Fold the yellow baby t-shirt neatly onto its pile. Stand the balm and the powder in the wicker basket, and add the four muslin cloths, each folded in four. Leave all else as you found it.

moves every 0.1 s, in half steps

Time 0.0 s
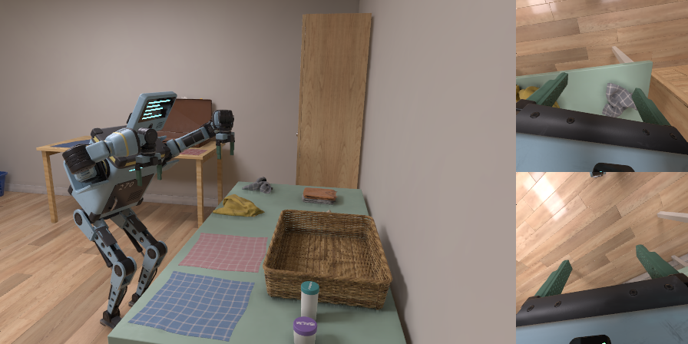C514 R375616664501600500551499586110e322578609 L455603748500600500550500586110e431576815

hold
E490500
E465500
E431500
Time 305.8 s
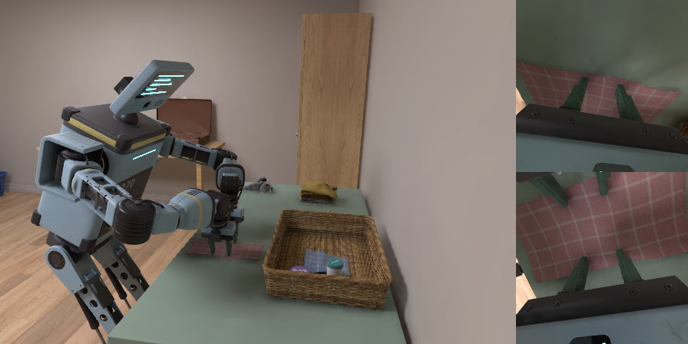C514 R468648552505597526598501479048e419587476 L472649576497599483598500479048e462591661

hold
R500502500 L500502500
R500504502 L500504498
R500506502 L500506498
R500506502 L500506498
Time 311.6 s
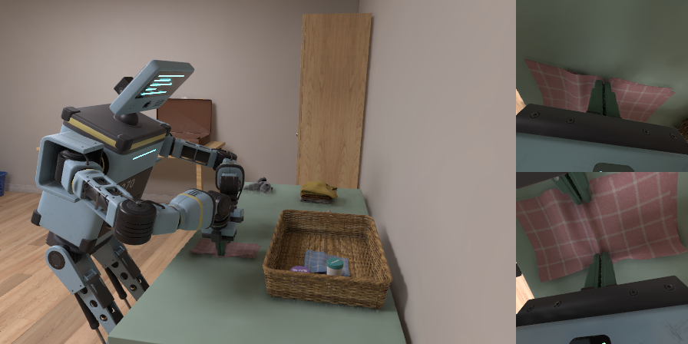C514 R468649552505597526598501480002e419588476 L472649576497598483598499479002e462591661

hold
hold
R500492498 L502492502
R498484498 L502484502
R500480498500500498500 L502480500500498502500
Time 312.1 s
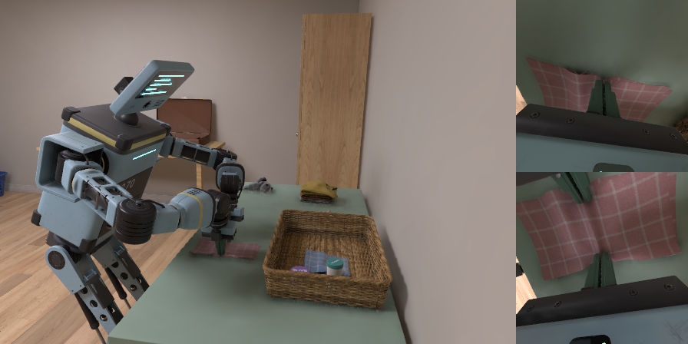C514 R468647552505597525598501480002e419587476 L472647576497598483598499479002e462590661

R500480498 L502482500
R500480498 L504482501
R500480498500498500500 L504482501
R500480498 L502482502502498500500
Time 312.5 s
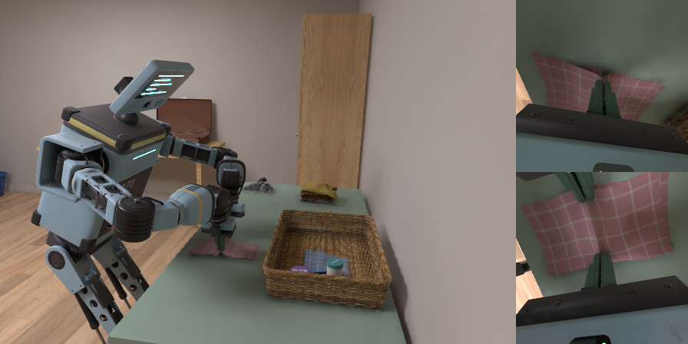C514 R468643552505597526598500480002e419586475 L473644576497598483598500480002e462588661

R500482498 L502482502
R500488498
L500496502
hold
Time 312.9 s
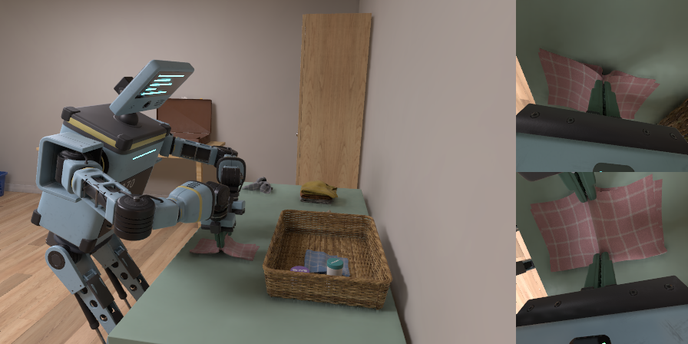C514 R468641552505596526598500481002e419584475 L473641576497599483598500481002e463587661

hold
R502508500 L500510500
R502518500 L502518500
R502522502 L502522500500500502500
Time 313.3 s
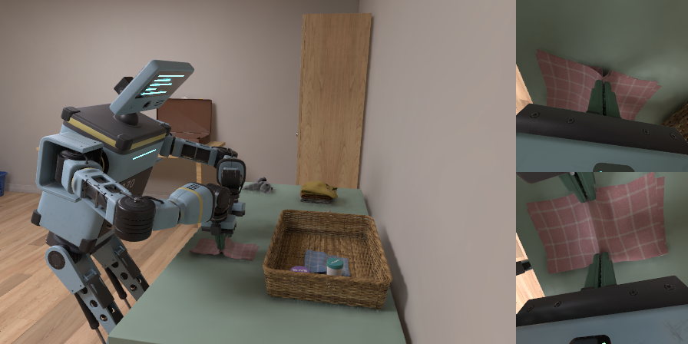C514 R468643552505597526598500481002e419585475 L473643576497599483598500481002e462588660

R502518502 L500518500
R500514502 L498514500
R500510500 L500508500500500500511
hold
